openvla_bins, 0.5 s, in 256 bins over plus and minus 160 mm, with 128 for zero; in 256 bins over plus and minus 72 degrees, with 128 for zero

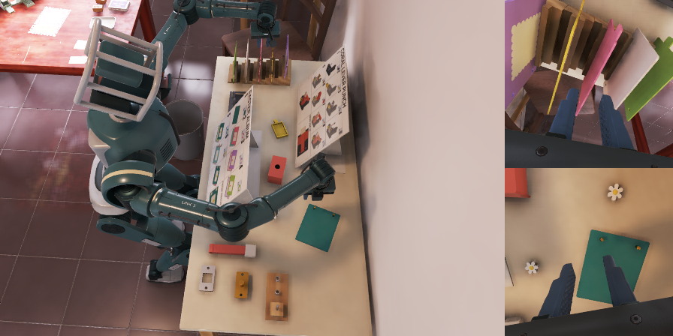R 201 93 1389, 0 39 92, 100 -3 2, 35. L 44 -506 1682, -4 25 97, -100 7 -7, 26. Base. Camera 1354, 2 -53 -85

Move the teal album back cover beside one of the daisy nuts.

143 149 162 130 140 152 80 127 127 134 130 133 140 60 128 128 128
